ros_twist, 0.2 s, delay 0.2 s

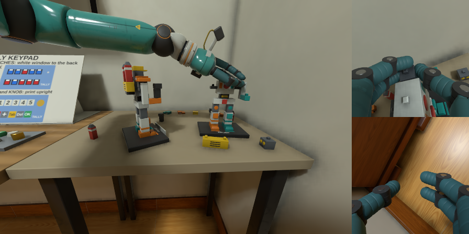R -127 -243 275, -62 -1 -78, 52 74 -42, 25, tips 0 -22 145, 12 21 147, -12 21 147. L 572 -48 938, 26 -87 -42, -92 -9 -39, 6, tips 0 13 145, 12 -5 143, -12 -16 147. Base. Head 16 17. Camera 183 26 938, 92 27 -29, 28 -96 0

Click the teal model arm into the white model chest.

right_twist: {linear: {x: 0.000, y: 0.000, z: 0.000}, angular: {x: 0.00, y: 0.00, z: 0.00}}
right_gripper: {position: 0.026}
right_thumb: {thumb_x: 0.000, thumb_y: 0.000, thumb_z: 0.000}
right_index: {index_x: 0.000, index_y: 0.000, index_z: 0.000}
right_middle: {middle_x: 0.000, middle_y: 0.000, middle_z: 0.000}
left_twist: {linear: {x: 0.000, y: 0.000, z: 0.002}, angular: {x: 0.00, y: 0.00, z: -0.04}}
left_gripper: {position: 0.000}
left_thumb: {thumb_x: 0.000, thumb_y: 0.000, thumb_z: 0.000}
left_index: {index_x: 0.000, index_y: 0.007, index_z: 0.000}
left_middle: {middle_x: 0.000, middle_y: 0.000, middle_z: 0.005}
cmd_vel: {linear: {x: 0.000, y: 0.000}, angular: {z: 0.00}}
head: {pan: 0.00, tilt: 0.00}
